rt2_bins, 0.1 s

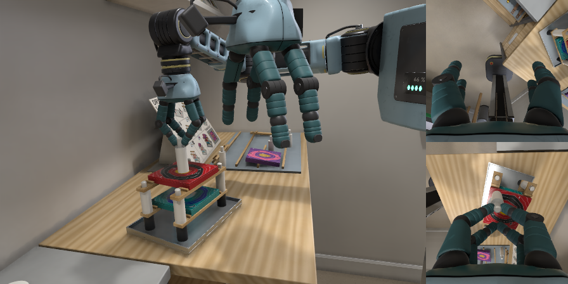R 528 -256 222, -2 0 -100, 81 -59 -1, 6, tips 19 -10 130, 19 12 130, -19 5 129, -19 -6 129. L 498 41 302, 0 0 -100, 0 -100 0, 112, tips 19 66 131, 19 -66 131, -19 -66 131, -19 66 131. Base. Camera 667 341 372, -31 -91 -26, -94 34 -6

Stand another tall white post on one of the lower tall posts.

0 129 129 128 128 128 128 255 128 128 128 128 128 128 128 128 128 128 128 128 128 128 128 128 128 128 0 128 128 128 128 128 128 128 128 128 128 128 128 128 128 128
